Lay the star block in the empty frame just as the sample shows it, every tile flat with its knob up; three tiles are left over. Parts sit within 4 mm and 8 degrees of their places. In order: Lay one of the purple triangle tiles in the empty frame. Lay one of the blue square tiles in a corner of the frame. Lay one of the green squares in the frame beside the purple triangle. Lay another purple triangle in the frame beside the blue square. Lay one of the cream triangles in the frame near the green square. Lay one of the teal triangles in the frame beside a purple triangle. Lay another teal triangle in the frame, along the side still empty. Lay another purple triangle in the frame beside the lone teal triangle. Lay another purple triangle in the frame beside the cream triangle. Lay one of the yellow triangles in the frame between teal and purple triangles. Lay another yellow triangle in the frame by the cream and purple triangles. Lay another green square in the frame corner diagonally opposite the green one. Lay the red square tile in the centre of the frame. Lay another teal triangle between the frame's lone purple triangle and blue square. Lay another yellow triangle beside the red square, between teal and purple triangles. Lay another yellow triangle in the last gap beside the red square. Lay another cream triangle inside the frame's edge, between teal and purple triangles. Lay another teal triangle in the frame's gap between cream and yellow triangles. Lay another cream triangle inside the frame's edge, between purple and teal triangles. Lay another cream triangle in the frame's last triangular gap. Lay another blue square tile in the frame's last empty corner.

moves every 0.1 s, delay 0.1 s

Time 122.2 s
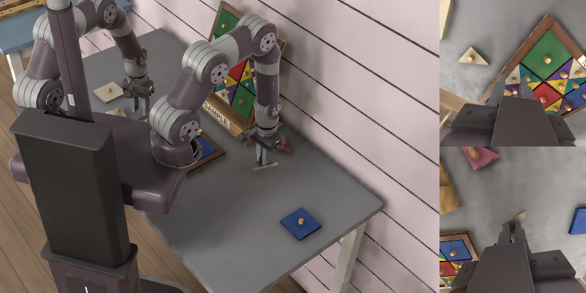C544 R532830580501600500568500427013e522705569 L432830642500600500591500459031e415712610

R446500505500492500500 L478499514501493500500
R446500504500492500500 L478499515501493500500
R446501505500492500500 L477500514500493500500
R446500506500492501500 L478499514500494500500
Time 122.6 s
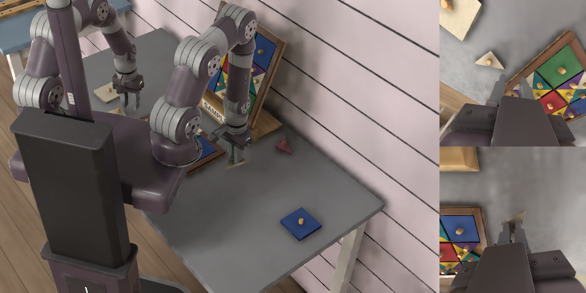C544 R510831582501600499576499435013e510703579 L423830648501600500595500469031e408713613

R446499505500493501500 L478500514500494501500
R446499504501493501500 L479500514501493501500
R447500505501492501500 L482505512501494500500
R448502504500492502500 L486510509500496500500
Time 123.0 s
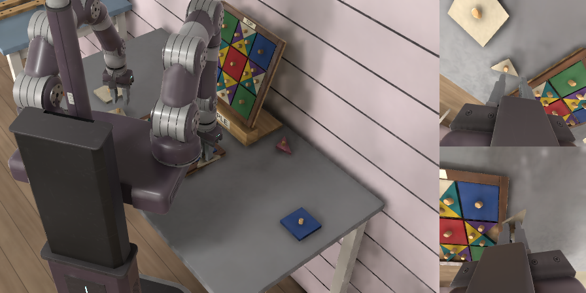C544 R490830584502600500582499442013e490703587 L414830654500600500597500477031e402714617

R456506504500494502500 L492512504500498500500
R466512503500495502500 L497511501
R480514501 L500507500
R492512501501499501500
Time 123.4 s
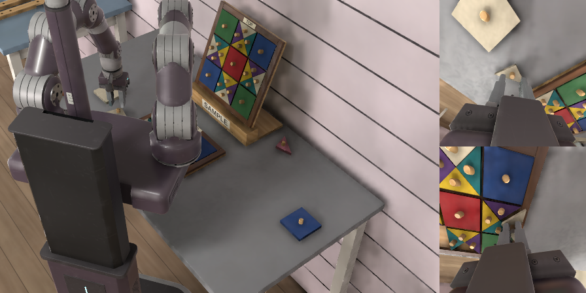C544 R470834586501600499587499451013e471706590 L410836656501600500598499481031e400719619

R498507499
hold
R500500499
hold
hold
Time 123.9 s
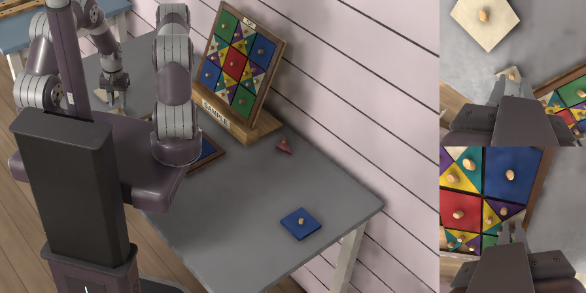C544 R469837586500600500587500451013e469710592 L410836656500600500598500481031e400720620

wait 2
R501500499 L501499498
hold
L501499499
R500499499
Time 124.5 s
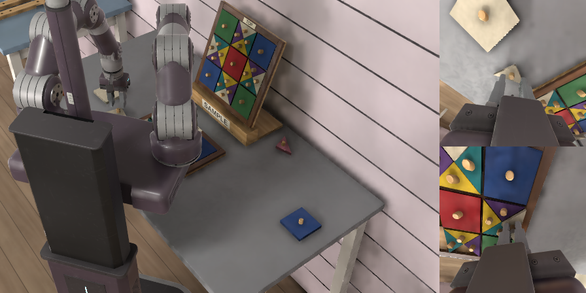C544 R469837586500600500587500451013e469710592 L410836656500600500598500481031e400720620

hold
L499500499
R501501500 L499503499
R502504500 L499506499
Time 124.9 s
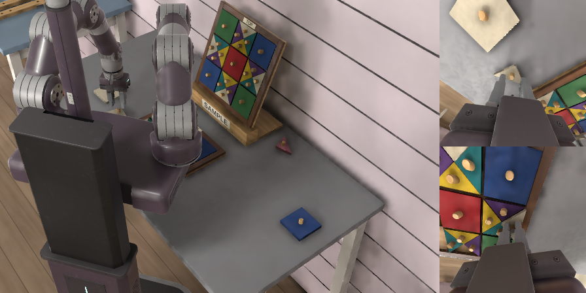C544 R469837586500600500587500451013e469710592 L410836656500600500598500481031e400720620

R502505500 L499509500
R501506499 L499510500
R500508499 L499509499
R500507501 L500507499
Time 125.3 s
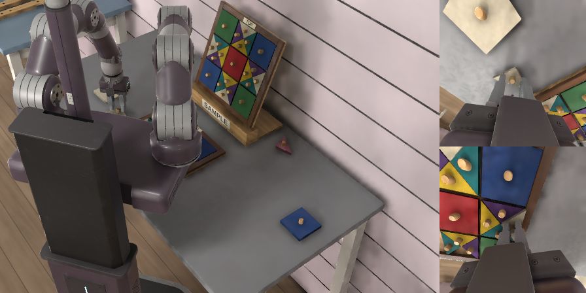C544 R470839586500600500587500451013e470712593 L410841656500600500598500481031e400723621

R500504500 L500505500
R501504500
L501500499
hold
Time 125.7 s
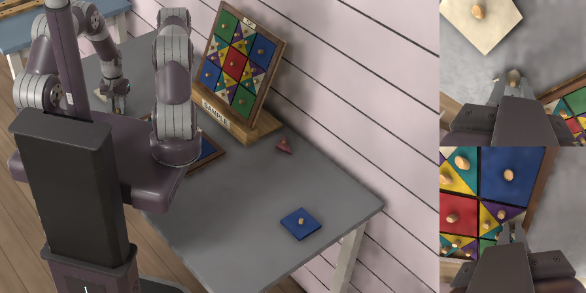C544 R470840586500600500587500451013e469713593 L410843656500600500598500481031e400726621

hold
R500503500
hold
R499503499
hold
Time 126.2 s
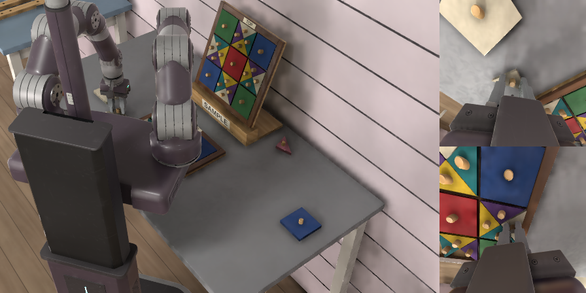C544 R470840586500600499587499451013e469713593 L410843656500600500598500481031e400726621

hold
hold
hold
R499498499
R499493499
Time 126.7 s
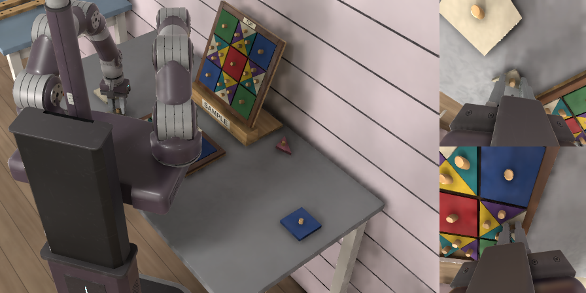C544 R469841586501600500587499451013e469713593 L410843656500600500598500481031e400725621

R500489499
R500488498
R500493498
R500497499
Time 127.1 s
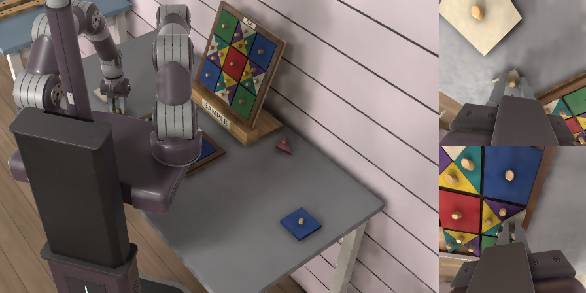C544 R469837586500600500587500451013e469710592 L410843657500600500598500481031e400725621

hold
hold
R501502500
R502504501
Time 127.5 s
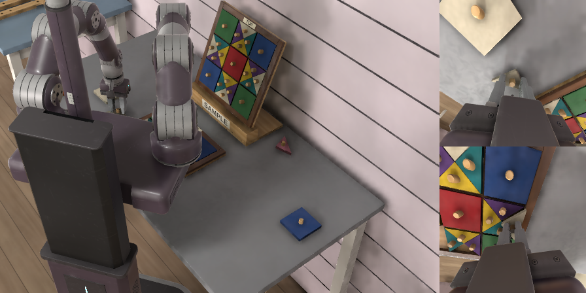C544 R469836586500600500587500451013e469709592 L410843657500600500598500481031e400725621

R502505500
R501505500
R500506499
R500508500
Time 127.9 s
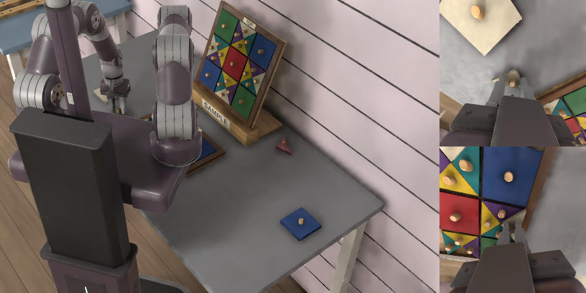C544 R470838586500600500587500451013e470711592 L410842656500600500598500481031e400725621

R500508500
R500509500 L500500500
hold
hold
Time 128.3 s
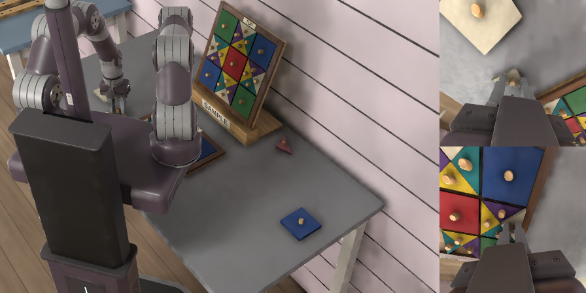C544 R470839586499600501587502451013e470712593 L410843656500600500598500481031e400726621

hold
hold
R501500500500500500500
hold
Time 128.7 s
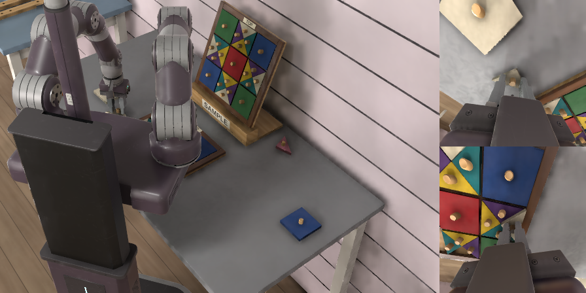C544 R470839586499600502587501451013e470712593 L410843656501600500598500481031e400726621

R501500500500500500500
hold
R501501499500500500519
hold
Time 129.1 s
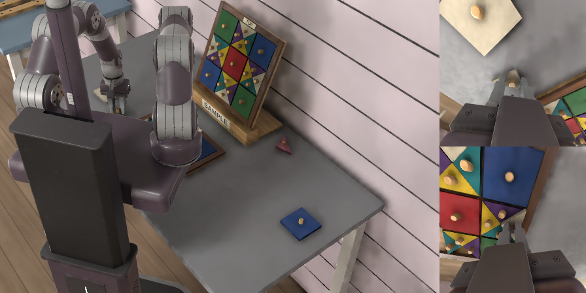C544 R470839586499600502587502451013e470712592 L410843657500600500598500481031e400726621

hold
hold
R499498499499500499500
R500497499498500499500
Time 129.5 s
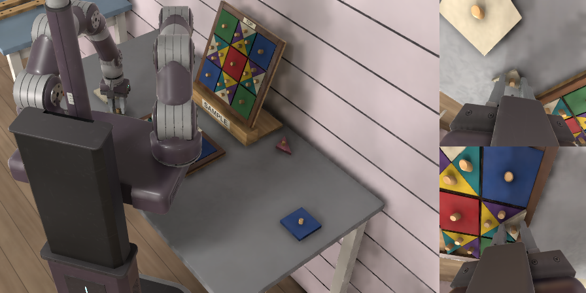C544 R470839586499600502587502451032e470712593 L410843656500600500598500481031e400725621

R500494500499500499500
R500488500
R500487499
R500492498
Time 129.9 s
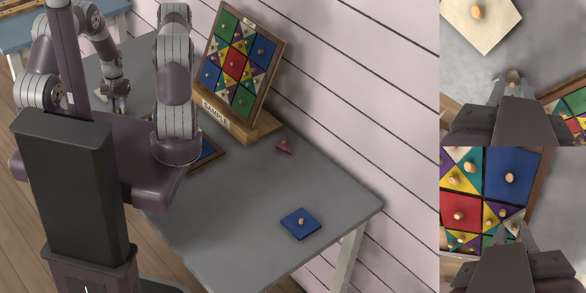C544 R470835586500600500587500451032e469709591 L410843657500600500598500481031e400725621

hold
hold
R500498500
R500496499
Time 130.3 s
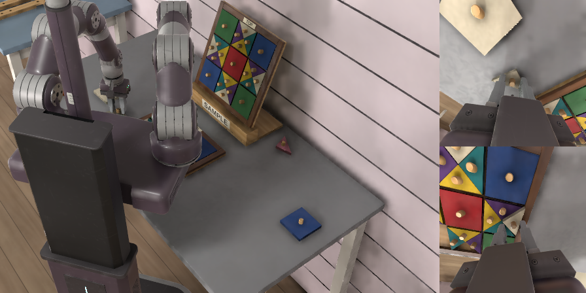C544 R470834586500600500587500451032e469707591 L410843657500600500598500481031e400725621

R500495498502500499500
R499495498505500499500
R499496497509500498500
R499498496511500497500
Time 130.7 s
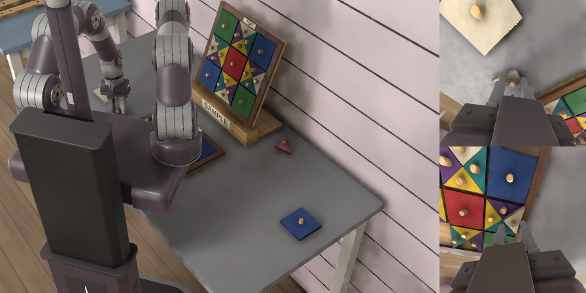C544 R470832586501600505587502451032e469705589 L410843656500600500598500481031e400725621

R499502497511500497500
R499506497509500497500
R500507498506500498500
R500507498
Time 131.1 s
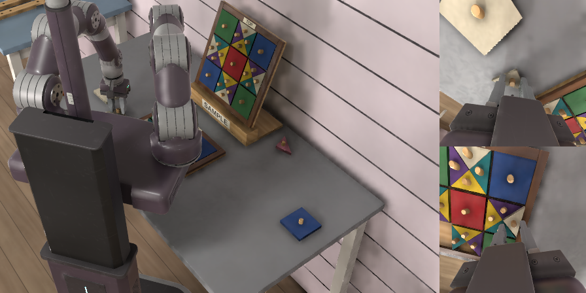C544 R469833585505598519588504452032e464709588 L410843656500600500598500481031e400725621

R500508500
R501508500
R501507501
R500506501
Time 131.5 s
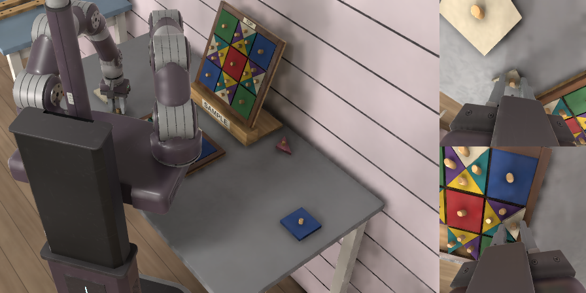C544 R470837585506598521588505452032e464713590 L410843657500600500598500481031e400725621

R500503500
hold
hold
hold
R500500499500500500468
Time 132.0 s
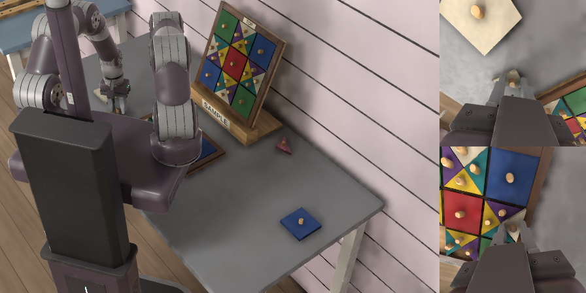C544 R470839585506598521588505452032e464715590 L410843656500600500598500481031e400725621

hold
hold
hold
R500498499
